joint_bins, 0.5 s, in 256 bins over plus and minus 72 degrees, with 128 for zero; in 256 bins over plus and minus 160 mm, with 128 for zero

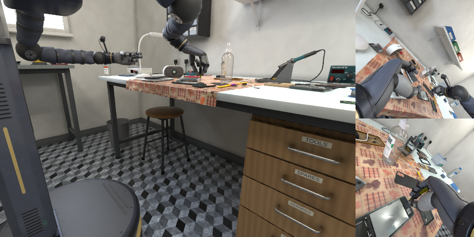R joints 53 18 -75 83 10 -100 105, 598 -131 816, 14 -11 -98, 68 -72 17, 7, tips 15 36 125, 24 58 125, 6 57 125, -10 40 66, -22 39 59. L joints -17 27 6 103 121 -36 -3, 470 230 905, 29 -96 0, -96 -29 0, 35, tips 15 -22 124, 24 -72 125, 6 -72 125, -10 -40 66, -22 -39 59. Torso joints 702. Base. Camera -69 -724 856, 63 72 -29, 75 -66 0

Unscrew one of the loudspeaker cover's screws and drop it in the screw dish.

128 134 126 135 128 136 121 0 129 136 124 127 123 126 127 124 126 128 128 124 128 128 125 128 128 128 128 128 128 128 92 128 128 128 128 128 128 128 128 128 128 128 128 128 128 128 128 128 128 128
